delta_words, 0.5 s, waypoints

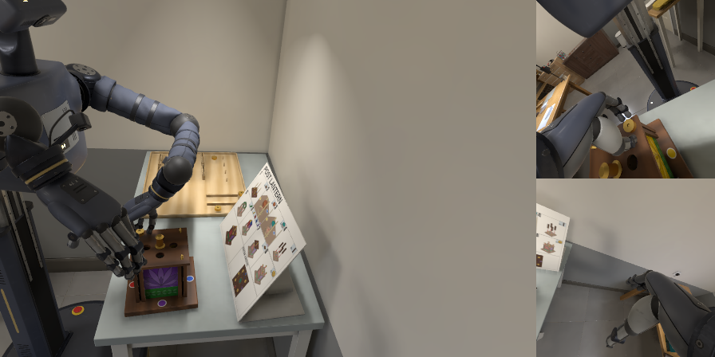R -211 400 417, 0 100 0, 96 0 -27, 96, tips 15 -12 123, 21 106 124, 4 106 125, -13 107 122, -28 104 102. L -285 648 765, 0 100 0, 96 0 29, 33, tips 15 -23 124, 24 -70 125, 6 -71 125, -10 -40 64, -21 -39 57. Base. Camera 817, 6 50 86, 99 -11 0

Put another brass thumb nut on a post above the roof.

R right 0t500500500 L up 28 away 5 cw 1 open 2t500501500i500499500m500499500r500500502l500500502 B500500500
